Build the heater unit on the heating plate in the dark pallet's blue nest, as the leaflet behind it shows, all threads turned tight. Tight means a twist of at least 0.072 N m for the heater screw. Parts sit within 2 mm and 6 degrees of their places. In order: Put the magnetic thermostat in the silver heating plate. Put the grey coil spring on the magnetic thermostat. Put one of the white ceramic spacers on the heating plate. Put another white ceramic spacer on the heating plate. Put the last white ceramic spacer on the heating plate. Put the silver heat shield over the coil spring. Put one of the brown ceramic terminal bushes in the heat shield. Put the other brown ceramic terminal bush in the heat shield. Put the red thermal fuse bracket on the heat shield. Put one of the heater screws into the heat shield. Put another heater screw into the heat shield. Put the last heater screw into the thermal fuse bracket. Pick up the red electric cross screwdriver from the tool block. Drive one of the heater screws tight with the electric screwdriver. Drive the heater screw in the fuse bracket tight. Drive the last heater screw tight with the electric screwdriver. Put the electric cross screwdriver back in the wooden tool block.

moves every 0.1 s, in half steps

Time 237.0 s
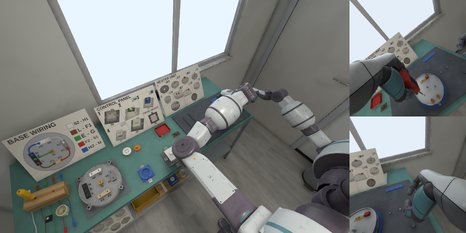C551 R644725476437577496494501600006t524540633i527577635m509555593e735709354 L592698437500600501543500410036t520472653i529416654m507416654e520670335

L497470532500518500500
L493486544500528498500
L493496554500534498500e494482504
L493498556502534498500e498482506
L495498554502532498500e504484508
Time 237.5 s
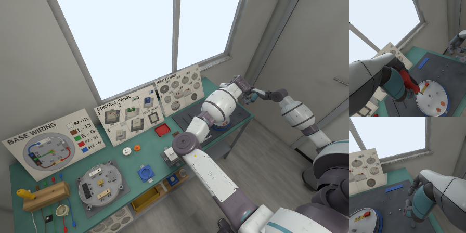C551 R644725476437577496494501600006t524540633i527577635m509555593e735709354 L591696449501600500519500402036t521472653i529416654m507416654e520665337

L495502546502528498500e506490506
L497510532502520498500t505471493m500507498e502492504
L500518516e496492502
L502514504502504500500
hold
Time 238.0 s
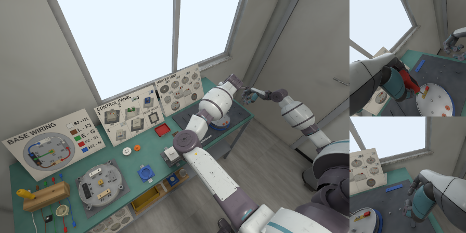C551 R644725476437577496494501600006t524540633i527577635m509555593e736709354 L591699455501600500507500400036t522472653i529416655m507416654e520662338

hold
L500498500
hold
L500502500
L502506500
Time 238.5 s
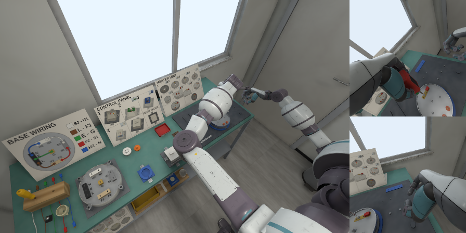C551 R644725476437577496494501600006t524540633i527577635m509555593e736709354 L591699455501600500507500400036t522472653i529416655m507416654e520663338

L502510500
L500510500
L500510500
L500508500
hold
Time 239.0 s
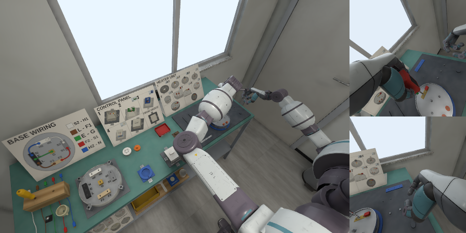C551 R644725476437577496494501600006t524540633i527577635m509555593e736709354 L591702455501600500507500400036t522472653i529416655m507416654e521664338

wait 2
L500500498
L500506498
L500512500
L500514500
L500516500
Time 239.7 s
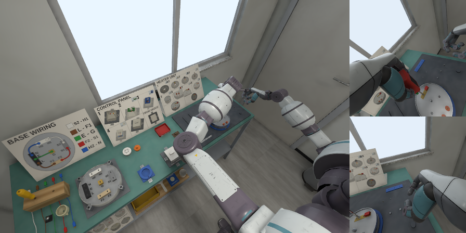C551 R644725476437577496494501600006t524540633i527577635m509555593e735709354 L591702455501600501507501400036t522472653i529416654m507416654e521665338

hold
L498516502
L498518502
Lt503472493i500519495m499507498
hold
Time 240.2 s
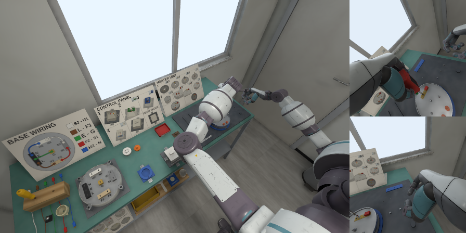C551 R644725476437577496494501600006t524540633i527577635m509555593e735709354 L591703455501600501507501400036t522472653i529416654m506416654e521665338

L498516500
hold
hold
hold
hold
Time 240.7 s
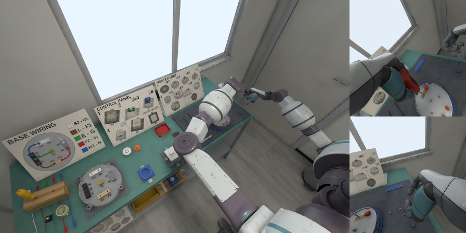C551 R644725476437577496494501600006t524540633i527577635m509555593e735709354 L591703455501600501507501400036t522472653i529415655m506416654e521665338

hold
L498516502
hold
hold
L500516500
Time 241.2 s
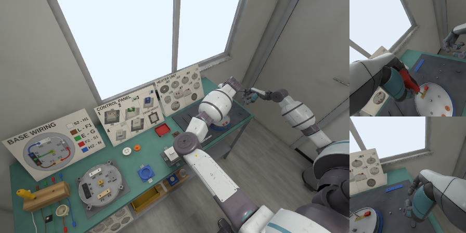C551 R644725476437577496494501600006t524540633i527577635m509555593e736709354 L591703455501600501507501400036t522472653i529415655m506416654e521665338

hold
L498518500
Lt502472492
hold
hold
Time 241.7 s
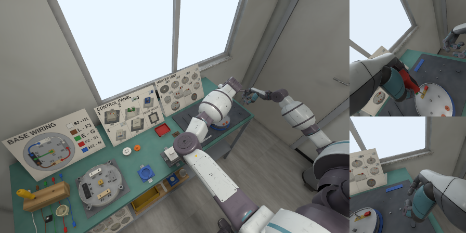C551 R644725476437577496494501600006t524540633i527577635m509555593e736709354 L591703455501600501507501400036t521472653i529415655m506416654e521665337

hold
L500518502
hold
hold
hold
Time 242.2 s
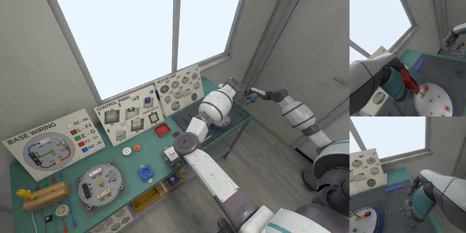C551 R644725476437577496494501600006t524540633i527577635m509555593e736709354 L591704455501600501507501400036t521472653i529415655m506416654e521666338

L498516500
hold
L498518500
Lt500473493i501520494
hold
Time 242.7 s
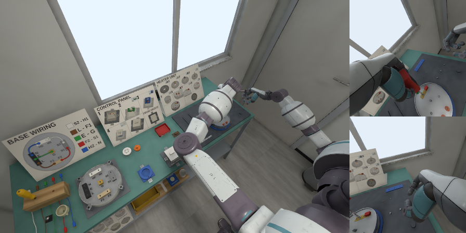C551 R644725476437577496494501600006t524540633i527577635m509555593e735709354 L591704455501600501508501400035t525472653i528415655m506417654e521666337

hold
L500520502t495472493m500504499
Lt492472492
L502518502t489472492
hold
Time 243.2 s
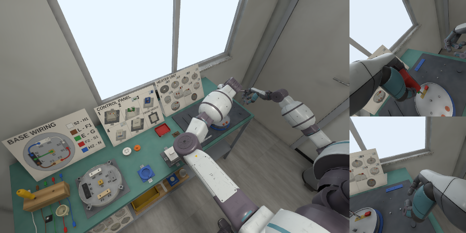C551 R644725476437577496494501600006t524540633i527577635m509555593e735709354 L591704455501600501509501400035t529472653i528415654m505419653e521666337

hold
Lt488472492
hold
L500516502498500500500t487472492e498496500
L500514502498490500500e496478504
L498510500500484500500t486473492i502521494m501502499e496464510
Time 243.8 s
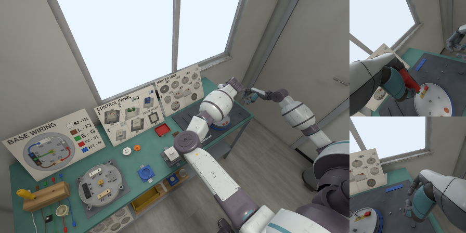C551 R644725476437577496494501600006t524540633i527577635m509555593e736709354 L591704455502600501515501401035t526472653i528415654m505418653e521664338

L500508500500482502500e498458510
L500504502498480502500e502454514
L498502502498480500500e504450514
L498500500500484500500i501520494m500506498e502460510
hold
